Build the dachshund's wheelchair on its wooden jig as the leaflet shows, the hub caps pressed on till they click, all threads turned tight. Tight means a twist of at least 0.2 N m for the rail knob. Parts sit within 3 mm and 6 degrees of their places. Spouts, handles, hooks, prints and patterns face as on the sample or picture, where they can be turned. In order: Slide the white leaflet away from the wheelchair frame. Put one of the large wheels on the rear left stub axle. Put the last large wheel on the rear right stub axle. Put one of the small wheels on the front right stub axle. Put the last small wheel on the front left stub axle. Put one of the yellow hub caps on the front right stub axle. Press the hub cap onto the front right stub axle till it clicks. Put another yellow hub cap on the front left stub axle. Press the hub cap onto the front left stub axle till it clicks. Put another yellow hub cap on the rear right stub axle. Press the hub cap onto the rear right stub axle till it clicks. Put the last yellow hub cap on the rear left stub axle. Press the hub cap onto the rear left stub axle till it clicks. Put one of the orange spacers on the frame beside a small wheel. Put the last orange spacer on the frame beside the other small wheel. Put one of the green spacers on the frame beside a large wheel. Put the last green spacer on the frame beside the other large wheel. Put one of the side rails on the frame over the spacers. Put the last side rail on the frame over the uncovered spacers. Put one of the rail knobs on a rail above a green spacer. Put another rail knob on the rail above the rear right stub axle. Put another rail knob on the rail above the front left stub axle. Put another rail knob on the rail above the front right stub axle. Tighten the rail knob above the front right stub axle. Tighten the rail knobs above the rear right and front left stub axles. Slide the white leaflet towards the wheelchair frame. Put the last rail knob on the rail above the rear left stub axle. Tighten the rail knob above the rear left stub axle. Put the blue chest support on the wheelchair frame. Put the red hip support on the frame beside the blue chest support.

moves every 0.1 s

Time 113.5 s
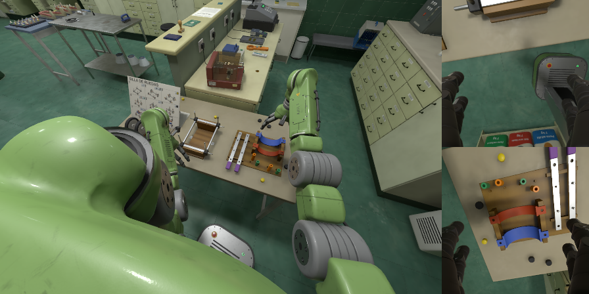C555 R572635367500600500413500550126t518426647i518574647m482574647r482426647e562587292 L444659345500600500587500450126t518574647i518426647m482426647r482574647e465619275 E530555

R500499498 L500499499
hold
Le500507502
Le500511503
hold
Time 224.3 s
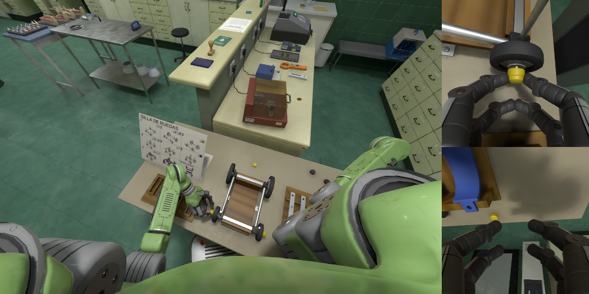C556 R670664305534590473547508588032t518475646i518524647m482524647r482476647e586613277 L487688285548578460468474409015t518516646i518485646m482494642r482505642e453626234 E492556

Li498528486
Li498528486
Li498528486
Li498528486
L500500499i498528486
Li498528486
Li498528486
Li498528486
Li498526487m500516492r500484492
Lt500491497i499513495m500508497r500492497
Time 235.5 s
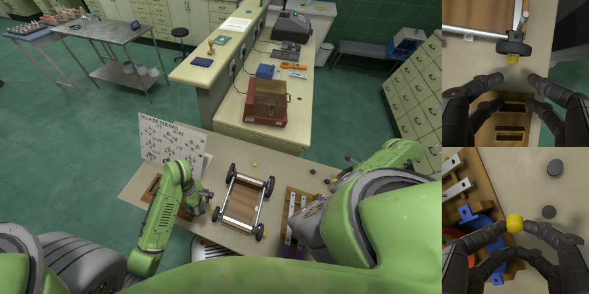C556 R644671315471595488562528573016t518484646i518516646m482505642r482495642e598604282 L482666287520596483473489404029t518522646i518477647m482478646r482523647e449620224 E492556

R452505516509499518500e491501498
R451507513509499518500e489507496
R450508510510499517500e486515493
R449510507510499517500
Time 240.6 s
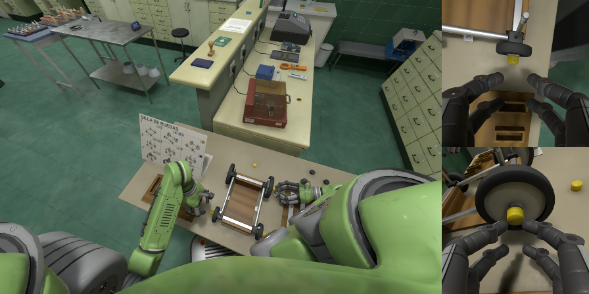C556 R576686307415549518534526590016t518484646i518516646m482516647r482484647e569620263 L482668287521596483473489404029t518522646i518477647m482478646r482523647e449622224 E492556

Ri500496500m500495500r500505500
Rt500504500i500496500m500495500r500505500
R497500500t500504500i500496500m500495500r500505500
R495500501i500496500m500495500r500505500
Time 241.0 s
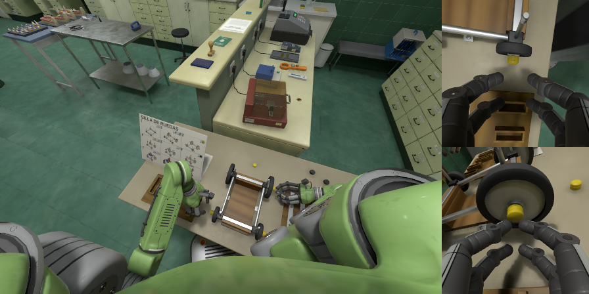C556 R576686307415549518534526590007t518489646i518512646m482511647r482489647e570620263 L482668287520596483473489404029t518522646i518477647m482478646r482523647e449622224 E492556

R494499502t500504500i500496500m500495500r500505500
R494499502t500504500i500501500m500495500r500505500
R492500502t500504501
R489500502t500505500
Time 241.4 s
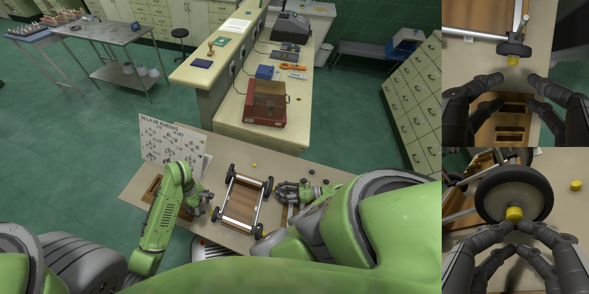C556 R575686308415549518534526590004t518491647i518511646m482507647r482493647e567621263 L482668287520597483473489404029t518522646i518477647m482478646r482523647e448622225 E492556

R488500503t501506497i500491497m500490495r500510495
R488500504
R486500505
R485500505
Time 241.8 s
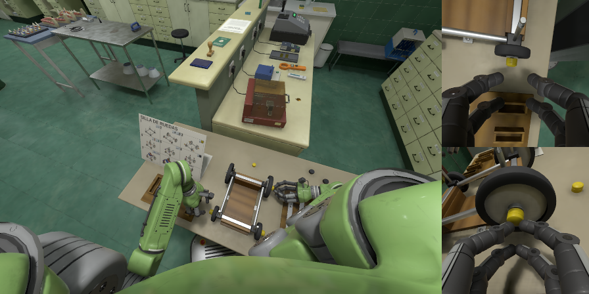C556 R573686309415550517534526591005t516491646i518513646m482506647r482494647e565621263 L481668287520597484473489404029t518522646i518477647m482478646r482523647e447622225 E492556

R483500506
R482501505i500489497
R496499501500500500500
R496500500
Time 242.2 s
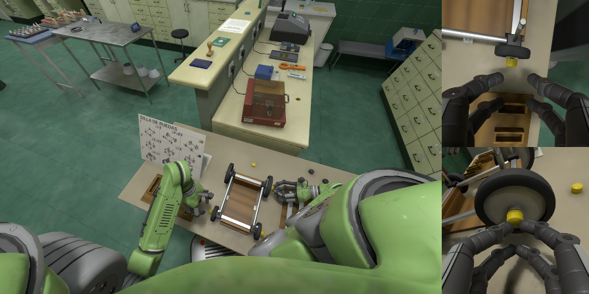C556 R572686309414549518534526591006t517491646i518513647m482506647r482494647e565621263 L481668287520597484473489404029t518522646i518477647m482478646r482523647e447622225 E492556

hold
Ri500490496
hold
hold
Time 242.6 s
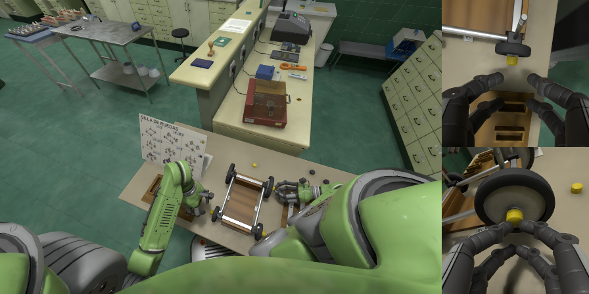C556 R574686308415549518534525591006t517490647i518512647m482506647r482494647e567621263 L482668287520596483473489404029t518522646i518477647m482478646r482523647e448622225 E492556

R499501499499501500500
R504501497
R505500497
Rt500508497i500488496m500489495r500511495
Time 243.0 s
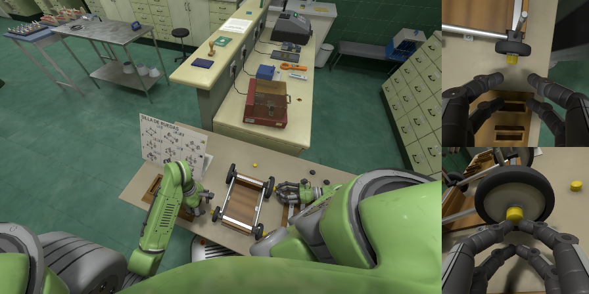C556 R576686307415549518534526590005t518491647i518512647m482506647r482494647e569621262 L482668287521596483473489404029t518522646i518477647m482478646r482523647e449622224 E492556

Rt500509496i500487495m500488494r500512494
Ri500486494m500487493r500513493
Rt500511495i500485493m500485493r500515493
Rt500506498i500491496m500487494r500513494
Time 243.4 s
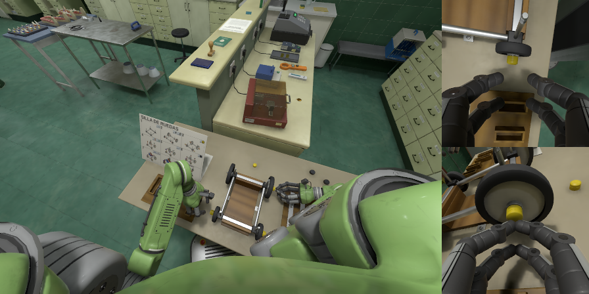C556 R576686307415549518534526590000t518495645i518507645m482505646r482495646e569621263 L482668287520596483473489404029t518522646i518477647m482478646r482523647e449622224 E492556

Rt500506497i500490495m500486493r500514493
Rt500507497i500489495m500484493r500516493
Rt500508496i500487494m500483492r500517492
Rt500509496i500486494m500482491r500518491
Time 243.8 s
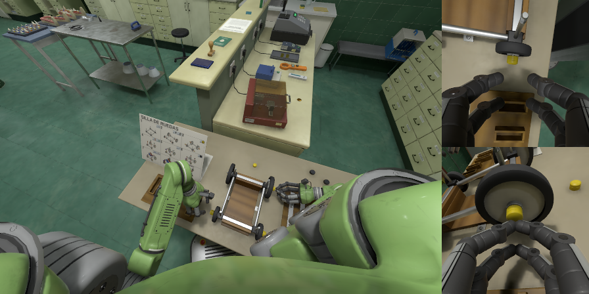C556 R576686307415549518534526590000t518495645i518506645m482505647r482495647e569621262 L482668287521596483473489404029t518522646i518477647m482478646r482523647e449622224 E492556

R502500501500500499500t500508496i500487494 L498500502
R508500508499499497500t500500498i500496497m500493495r500507495 L492502511500498500500
R512499515498498494500t500487501i500511501m500510499r500490499 L484503523500496500500
R513498520496497488500t500480501i500519502m500520500r500480500 L477502534501494501500
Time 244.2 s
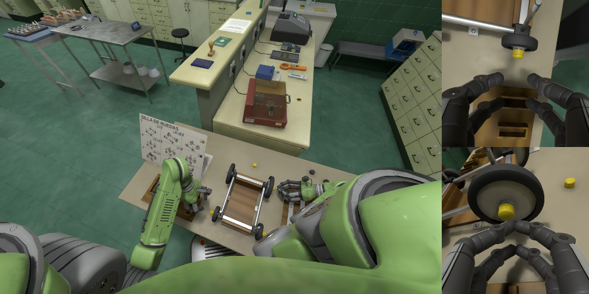C556 R580686311417554516534526590000t518492645i518507644m482507645r482493645e571621265 L479669292521596484476489404029t518522646i518477647m482478646r482523647e451622228 E492556

R511498522495496484500 L471500542501492501500
R508498521495495483500 L469497544501491501500
R507497521495495483500 L467494543501492501500
R505496520496495483500 L466491541501492501500
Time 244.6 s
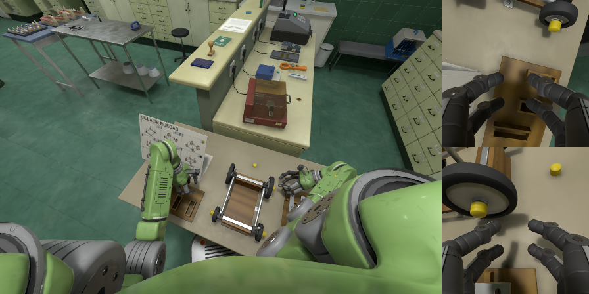C556 R584686320432573505534525591034t518475646i518524647m482525646r482475646e569623268 L466668311522597487488489401029t518522646i518477647m482478646r482523647e453621243 E492556

R504496520496495482500 L466488540501492501500
R503496520497494482500t500501501m500499500r500501500 L465485538501492500500
R500496521497494483500 L463484536501492500500
R498496521497495483500t500501500e496501506 L462483535501491500500e486481535
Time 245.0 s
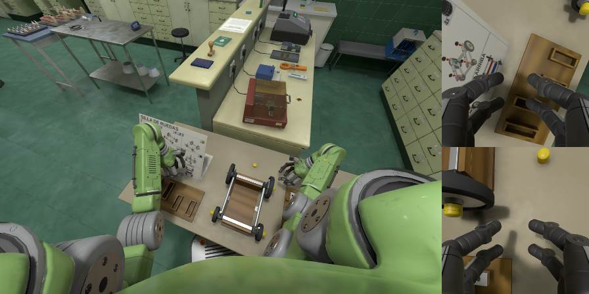C556 R586685329454589496532521592034t518475647i518525647m482525646r482475646e567623272 L450662328524597490500489401029t518522646i518477647m482478646r482523647e449616260 E492556

R496496520497495482500e495502505 L462482533500492500500e484477533
R492496519498494482500 L463482529501492500500e483480531
R489496517498494483500e489496507 L467484524501493500500e491493515
R488496516498495483500 L476488516501495500500
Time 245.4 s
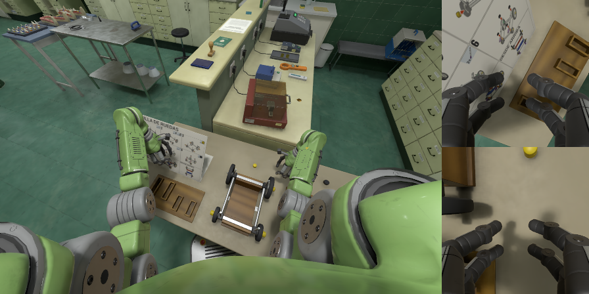C556 R584685337480597489529517594033t518476646i518525647m482524646r482476646e562623275 L435656341526596493512489401029t518522646i518477647m482478646r482523647e442609273 E492556

R486497514498495482500 L484492510500497500500
R484497513498495482500 L493496504
R483498511499495483500
R482498509499494483500
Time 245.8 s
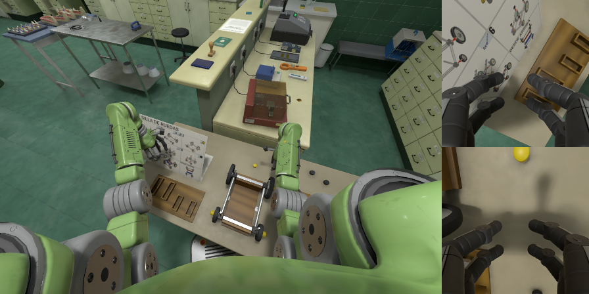C556 R578684343508599486525512596033t518476646i518525647m482524646r482476646e557623277 L431654344526596493515489402029t518522646i518477647m482478646r482523647e439607276 E492556

R481499508499494482500
R481500507499495482500
R480501506499496483500
R480501505499495483500
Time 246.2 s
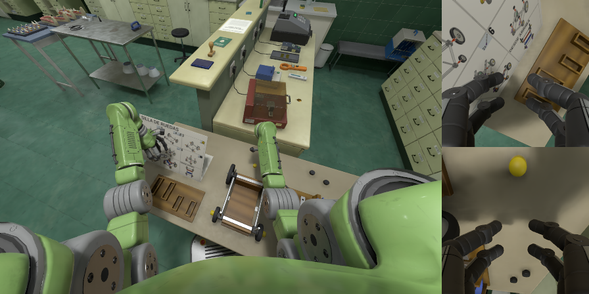C556 R571684347535593486520507598033t518476646i518525647m482524646r482476646e550624279 L431654344526596493514489402029t518522646i518477647m482478646r482523647e440608276 E492556

R481502504499495482500
R481501504500496482500
R481502503500496482500
R481503502500496482500
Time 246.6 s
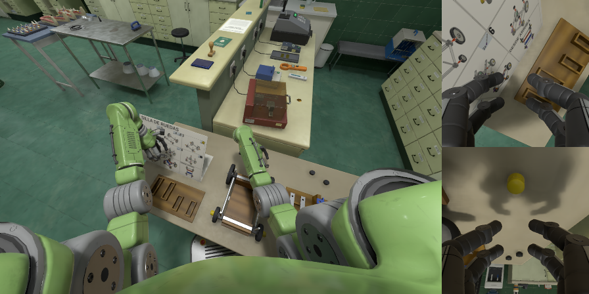C556 R563684349560579488515503599033t518476646i518525647m482524646r482476646e543625282 L431654344526596493514489402029t518522646i518477647m482478646r482523647e440608276 E492556

R481504502500496483500
R481504502499496484500
R482505501500497486500
R485506501500498492500
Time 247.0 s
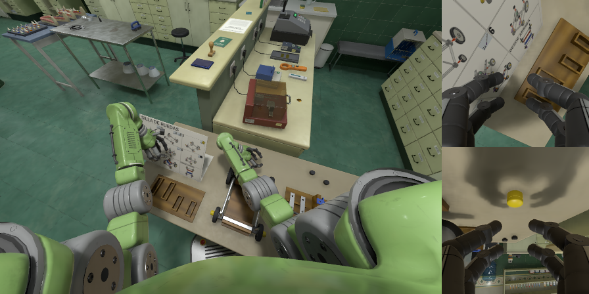C556 R555686350579561492510501599033t518476646i518525647m482524646r482476646e535625288 L431654344526596493514489402029t518522646i518477647m482478646r482523647e440608276 E492556

R490505500500499497500
R495503499
R500501498500500500500
R501499499
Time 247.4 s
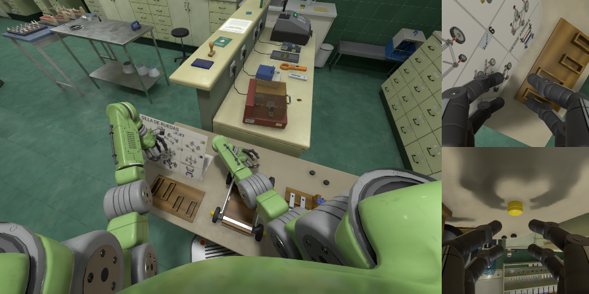C556 R552688351581559492509500600033t518476646i518525647m482524646r482476646e533625290 L431654344526596493514489402029t518522646i518477647m482478646r482523647e440608276 E492556

hold
hold
hold
R502500499 L502499499
R503500498
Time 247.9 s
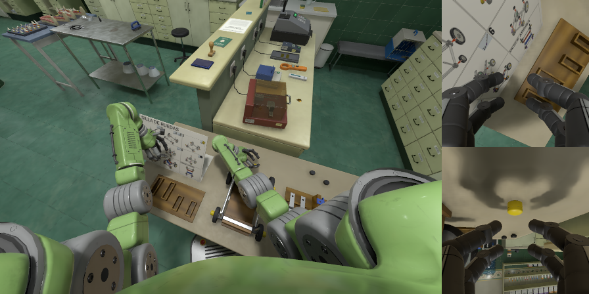C556 R553688351580559492509500600033t518476646i518525647m482524646r482476646e533625290 L431654344526596493514489402029t518522646i518477647m482478646r482523647e440608276 E492556

L502499498
hold
L501499499
hold
R502504499e501507500
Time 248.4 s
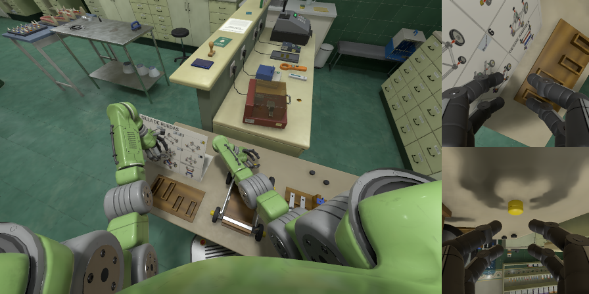C556 R553688350580559492509500600033t518476646i518525647m482524646r482476646e533625289 L431654344526596493514489402029t518522646i518477647m482478646r482523647e440608276 E492556

R506513500e502509501
R508516499501500500500
R507512499
R505508499
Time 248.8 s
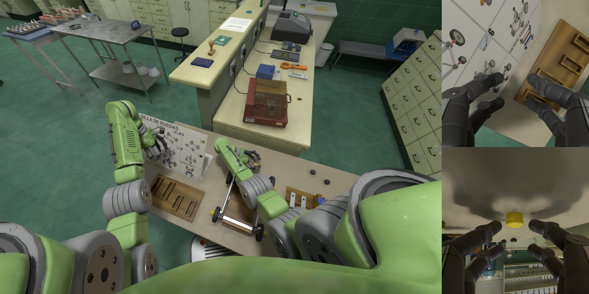C556 R555692350581559492510500600033t518476646i518525647m482524646r482476646e534626289 L431652344526596493514489402029t518522646i518477647m482478646r482523647e440606276 E492556

hold
hold
hold
Rt500505500i500494500m500495500r500505500
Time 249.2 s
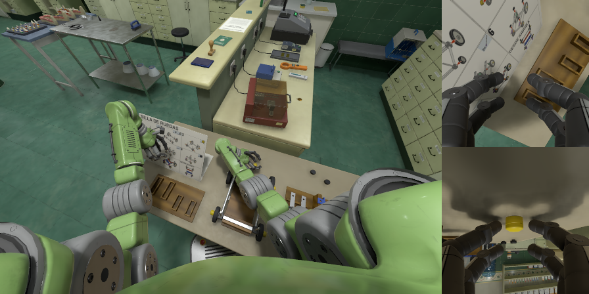C556 R556693351580559493509500600033t518476646i518525647m482524646r482476646e534627289 L431652344526596493514489402029t518522646i518477647m482478646r482523647e440606276 E492556

Rt500511500i500488500m500489500r500511500
R501500499t500503499i500494498m500495499r500505499
Rt500509497i500485495m500486495r500515495
Rt500516493i500477489m500478490r500522490
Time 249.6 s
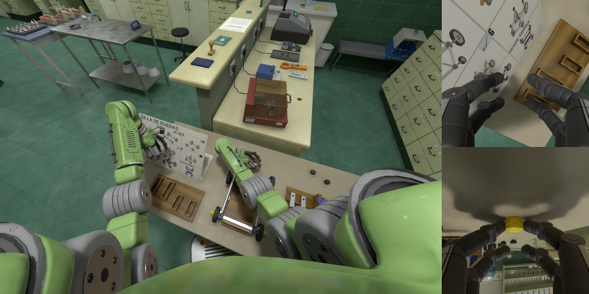C556 R556693351580559493509500600018t518482646i518516646m482512644r482488644e534627289 L431652344526596493514489402029t518522646i518477647m482478646r482523647e440606276 E492556

Rt500520491i500473487m500475487r500525487
Ri500474488m500483492r500516492
Rt500520491i500473487m500484492r500515492
Rt500519492
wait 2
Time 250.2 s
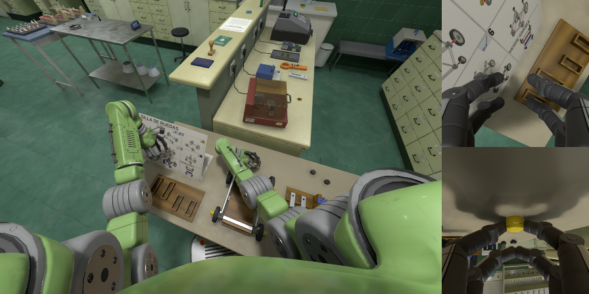C556 R556693351580559493509500600016t518484645i518516645m482505641r482494641e534627289 L431652344526596493514489402029t518522646i518477647m482478646r482523647e440606276 E492556

R501489499
R501478500499498500500
R501468502495494500500
R502462504491489500500
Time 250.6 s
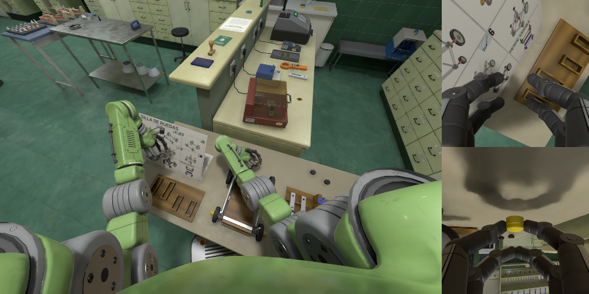C556 R556685351581559494505503600016t518484646i518516645m482505641r482494641e535625287 L431652344526596493514489402029t518522646i518477647m482478646r482523647e440606276 E492556

R501463506489487500500
R499468506489486499500
R496470505488485498500
R494471505488485498500
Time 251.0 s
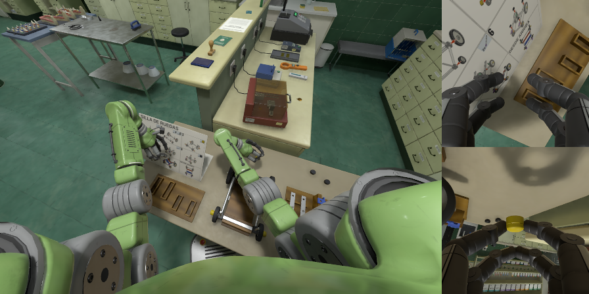C556 R555670354581558502483520597016t518484646i518516645m482505641r482494641e536620284 L431652344526596493514489402029t518522646i518477647m482478646r482523647e440606276 E492556

R491471504488486498500
R489472502488486498500
R485474500488486497500
R483477498488486497500
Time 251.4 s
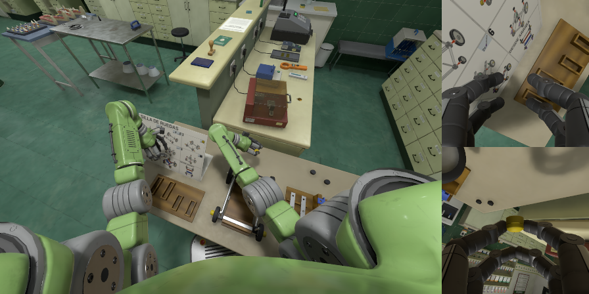C556 R550658356582557510464537585016t518484646i518516645m482505641r482494641e535614282 L431652344526596493514489402029t518522646i518477647m482478646r482523647e440606276 E492556

R479480497488486497500
R477482495488487496500
R476486494488487496500
R475489493487487495500e490486498 Le500501501
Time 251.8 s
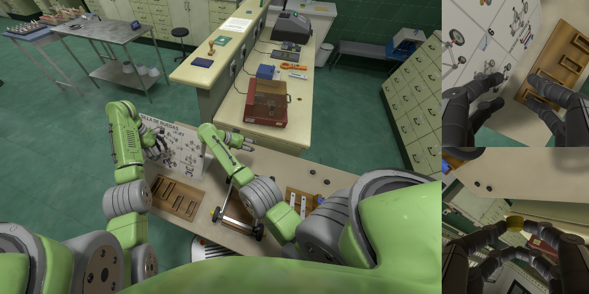C556 R540650355582555517450554568016t518484646i518516645m482505641r482494641e532609280 L431652344526596493514489402029t518522646i518477647m482478646r482523647e440606276 E492556

R474492491487487495500e489490498
R473496490488487495500
R474500489488487495500
R475501489488487495500e489501497
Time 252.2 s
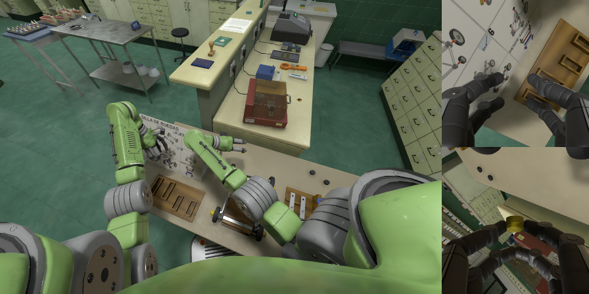C556 R528649351582552524444569545016t518484646i518516645m482505641r482494641e527607278 L431653344526596493514489402029t518522646i518477647m482478646r482523647e440608276 E492556

R476504489488488494500e489504498
R476508489487488494500e488504498
R477511489487488494500e488503498
R479513489488488493500e489507497 Le500499501
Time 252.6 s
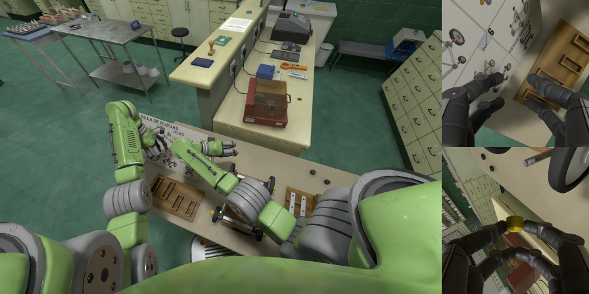C556 R517651346582549529445581519016t518484646i518516645m482505641r482494641e522607277 L431652344526596493514489402029t518522646i518477647m482478646r482523647e440607276 E492556

R480515489488488493500
R482517489488488493500
R484519490487488493500
R486521490487488493500
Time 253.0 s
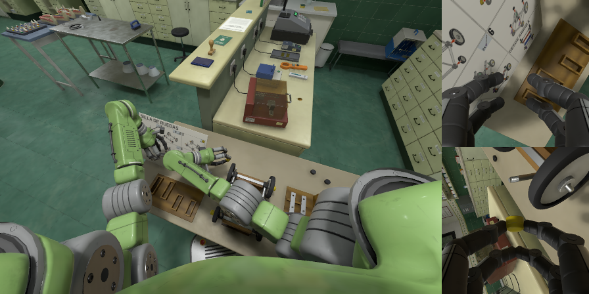C556 R508658342582545536454588494016t518484646i518516645m482505641r482494641e518609276 L432652344526596493514489402029t518522646i518477647m482478646r482523647e440606276 E492556

R488521491488489493500
R490523492488489492500
R493524493487489492500
R495525493487489492500
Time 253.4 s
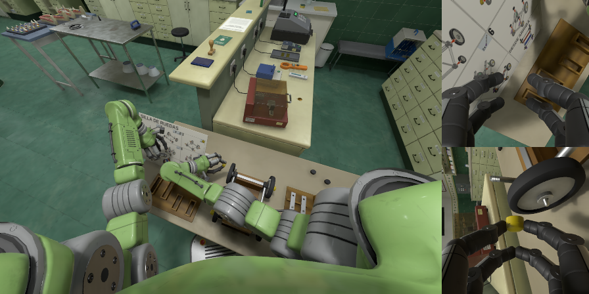C556 R503668339581542541469590470016t518484646i518516645m482505641r482494641e514613275 L432652344526596493514489402029t518522646i518477647m482478646r482523647e440606276 E492556

R497528493488490493500
R500530493490491494500
R504523494494494496500
R507515496497497499500
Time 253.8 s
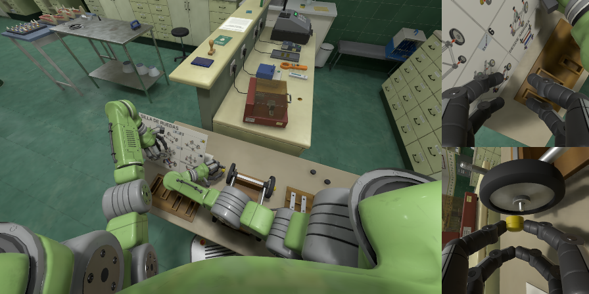C556 R503680337580540545483587454016t518484646i518516645m482505641r482494641e512618274 L432652344526596493514489402029t518522646i518477647m482478646r482523647e440606276 E492556

R506507497
R503502498t500520491i500473488
hold
hold
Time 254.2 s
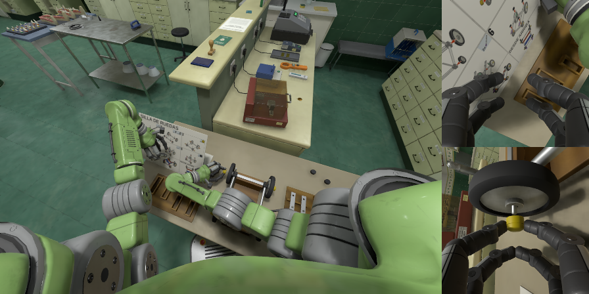C556 R504682336579541545483586453016t518485645i518517646m482505641r482494641e513619274 L431652344526596493514489402029t518522646i518477647m482478646r482523647e440606276 E492556

hold
R502499500501500500500
R504499499e502503499
R505499498e505505498
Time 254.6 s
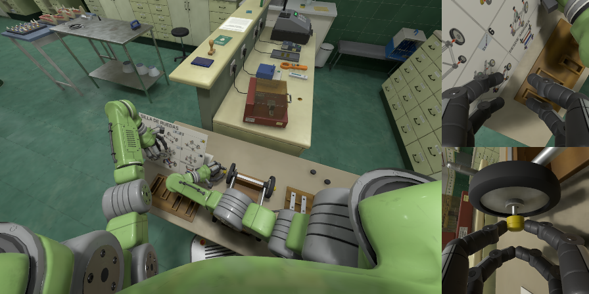C556 R505682336579540546483587453016t518485645i518517646m482505641r482494641e514619273 L432652344526596493514489402029t518522646i518477647m482478646r482523647e440606276 E492556

R506499498e506505497
R506499497e505504498
R506499497e505502498
R507500497e504502498
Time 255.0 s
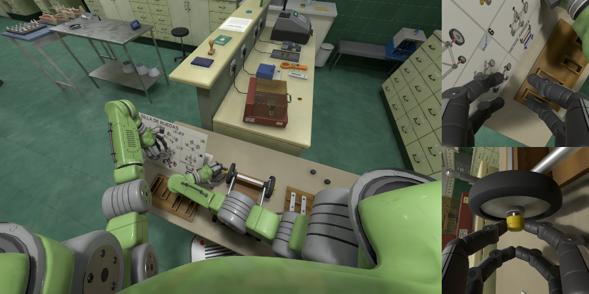C556 R507682335579541546483587453016t518485645i518517646m482505641r482494641e516621272 L432652344526596493514489402029t518522646i518477647m482478646r482523647e440606276 E492556

R506500498e504502499
R504500498e502502500
hold
hold
Rt500510496i500485494m500492496r500508496
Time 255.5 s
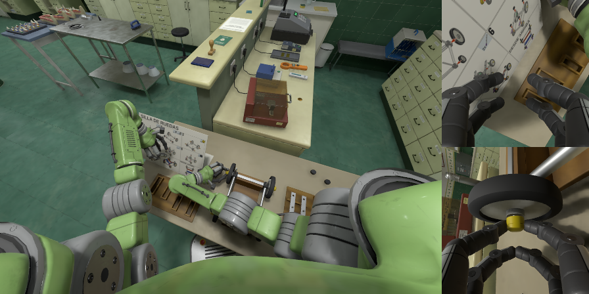C556 R508682335579540546483587453016t518485645i518517646m482505642r482494641e518622271 L432652344526596493514489402029t518522646i518477647m482478646r482523647e440606276 E492556

Rt500501500i500499500m500499500r500501500
Rt500499500i500501500m500501500r500499500
Rt500499500i500501500m500501500r500499500
Rt500499500i500502500m500502500r500498500
R502499500500500500500t500499500i500502500
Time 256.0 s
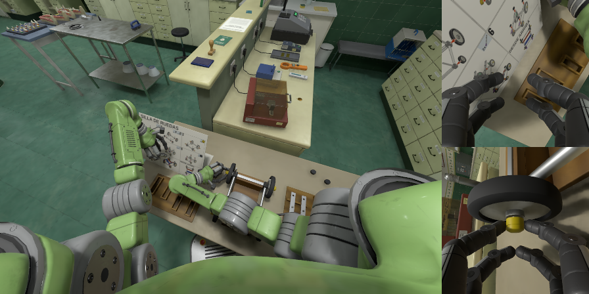C556 R508682335579540545483587453021t518482646i518519646m482507642r482492642e518622271 L432652344526596493514489402029t518522646i518477647m482478646r482523647e440606276 E492556

hold
R501499499
Rt500499500m500507502r500493502
Rm500510503r500491503
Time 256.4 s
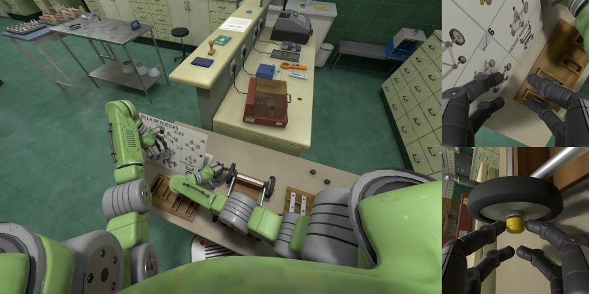C556 R508682335579540545483587453023t518481646i518521647m482509643r482490643e518622271 L431652344526596493514489402029t518522646i518477647m482478646r482523647e440606276 E492556

R499499500t500498500m500510503r500491503
R497499501m500507502r500494502
R496500501r500496501
R496500501m500502501r500497501
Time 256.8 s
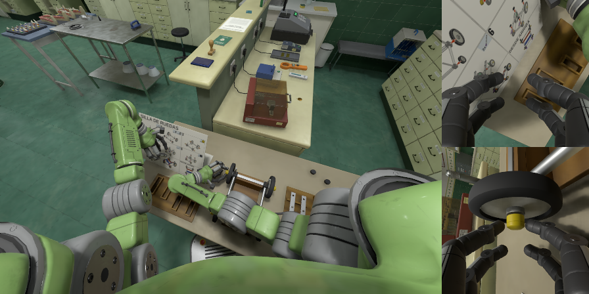C556 R507682335579540545483587453025t518479646i518521647m482519646r482481646e516622272 L431652344526596493514489402029t518522646i518477647m482478646r482523647e440606276 E492556

R496499501t500504501i500495500m500497501r500503501
R496499501r500503501
R496499501t500504500i500495500m500496500r500504500
R496500501t500506500i500495500m500495500r500505500
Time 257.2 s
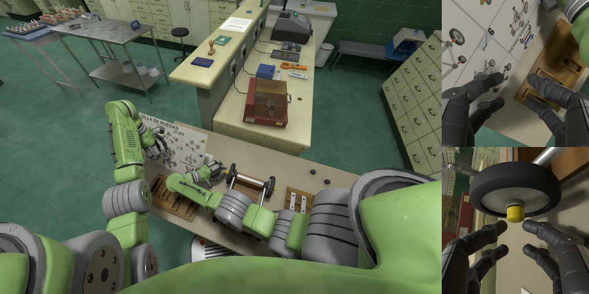C556 R505682336580540545483587453017t518483647i518516647m482517647r482483647e514621273 L432652344526596493514489402029t518522646i518477647m482478646r482523647e440606276 E492556

R497500501t500506500i500495500m500495500r500505500
R499499500t500505500i500495500m500495500r500505500e498502501
R501499499t500506500i500495500m500495500r500505500e501503500
R504499498t500505500i500495500m500495500r500505500e504502498
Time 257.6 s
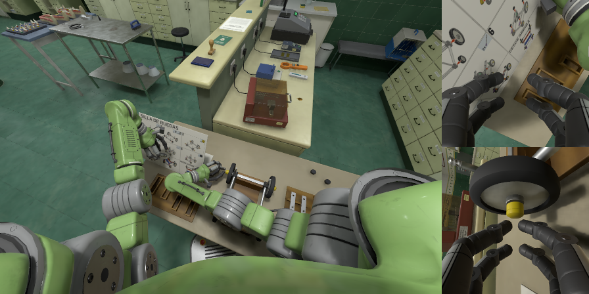C556 R504682337579540545483587453005t518490647i518511647m482511647r482489647e513621274 L432651344526596493514489402029t518522646i518477647m482478646r482523647e440606276 E492556

R506499497t500505500i500495500m500495500r500505500e505502498
R507500497t500504500i500495500m500495500r500505500
R508500497t500506497i500490496m500491496r500509496
R510500496t500520489i500471483m500473484r500527484
